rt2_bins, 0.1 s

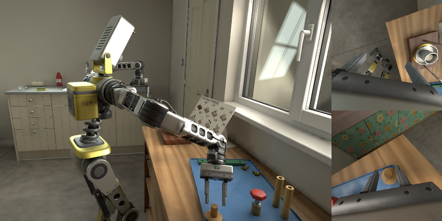R 180 -685 77, -47 -48 -74, -72 69 1, 46. L 388 251 280, 0 0 -100, 59 -81 0, 110. Base. Camera -328 -1094 546, 56 79 -24, 82 -57 3

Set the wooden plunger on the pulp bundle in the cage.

0 128 128 121 128 128 128 149 128 128 128 128 128 128 0 128 128 128
